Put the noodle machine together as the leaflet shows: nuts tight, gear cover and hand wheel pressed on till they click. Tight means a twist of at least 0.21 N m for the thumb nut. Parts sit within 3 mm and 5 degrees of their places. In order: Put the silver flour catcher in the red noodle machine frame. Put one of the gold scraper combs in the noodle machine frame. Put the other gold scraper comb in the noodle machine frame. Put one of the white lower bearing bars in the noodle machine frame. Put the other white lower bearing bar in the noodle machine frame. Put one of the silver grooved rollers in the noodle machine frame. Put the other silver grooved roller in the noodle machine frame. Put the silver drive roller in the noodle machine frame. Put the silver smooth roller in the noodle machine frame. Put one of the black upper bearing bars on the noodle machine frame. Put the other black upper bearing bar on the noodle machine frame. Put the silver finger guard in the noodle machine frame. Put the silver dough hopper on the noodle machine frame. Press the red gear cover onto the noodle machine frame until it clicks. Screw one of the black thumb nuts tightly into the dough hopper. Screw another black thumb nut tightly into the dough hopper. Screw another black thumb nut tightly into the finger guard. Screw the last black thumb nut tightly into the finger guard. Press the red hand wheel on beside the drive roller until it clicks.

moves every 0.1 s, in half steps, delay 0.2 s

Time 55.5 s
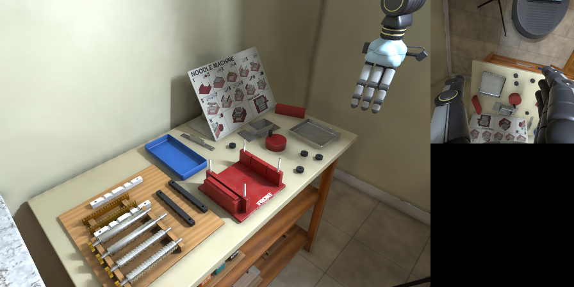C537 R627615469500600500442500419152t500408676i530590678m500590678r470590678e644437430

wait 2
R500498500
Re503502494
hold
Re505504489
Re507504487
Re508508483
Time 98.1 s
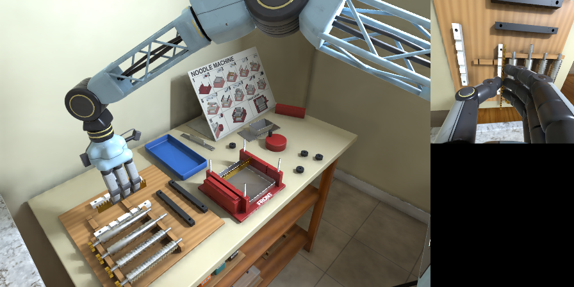C537 R438651398507599492570489430000t500490676i530510677m500510678r470510678e537525404

R612494534
R614494534
R614492534498500498500
R612492534
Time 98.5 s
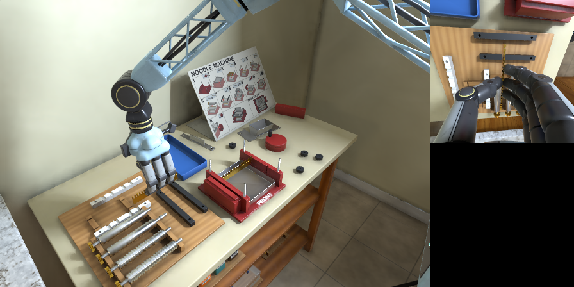C537 R462650405506599491570490429000t500490676i530510677m500510678r470510678e553510413

R612494534498500500500
R612494534
R612494534
R612494534498502498500
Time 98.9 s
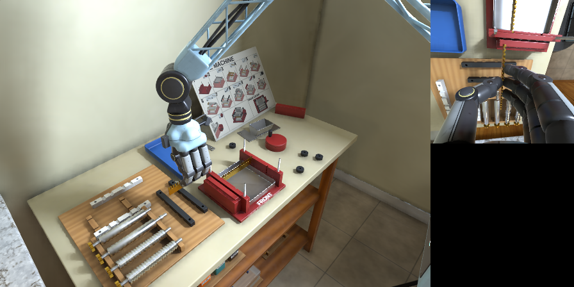C537 R486649412505599490570490429000t500490676i530510677m500510678r470510678e569499418

R612494532
R608496533
R602500531498500500500
R585510525
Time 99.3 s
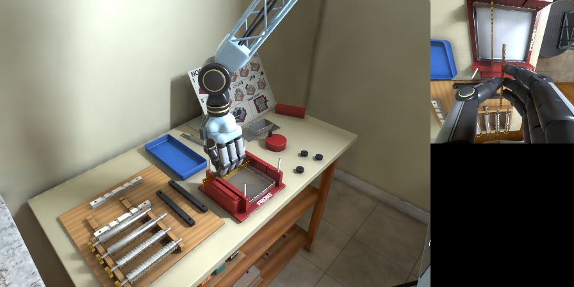C537 R510648419505599490569489429000t500490676i530510677m500510678r470510678e584490421

R564518519
R537524510
R517522504
R506514501
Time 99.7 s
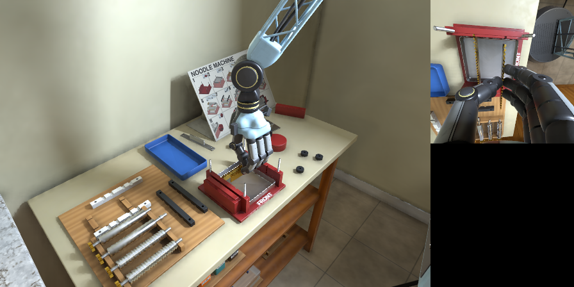C537 R526650424504599489569489429000t500490676i530510677m500510678r470510678e592489424

hold
hold
hold
hold
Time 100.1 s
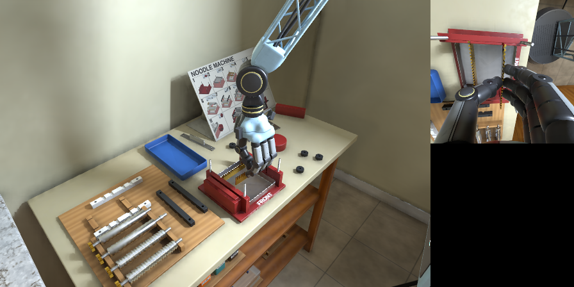C537 R528653424504599489569489429000t500490676i530510677m500510678r470510678e592490425

R500500500
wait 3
R500502500
R500506498
R498510498500498500500
R498510498
R500510500
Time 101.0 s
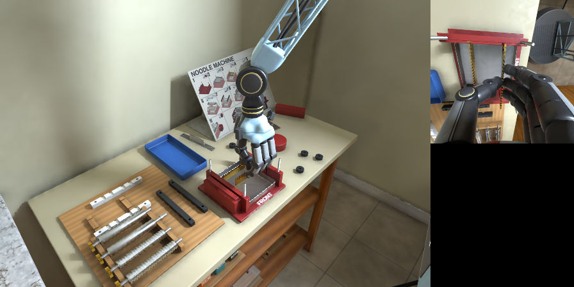C537 R528654424504599489569489429000t500490676i530510677m500510678r470510678e591490425

R502506502
R504504504
R502504502502500498500
R500508498506500495500
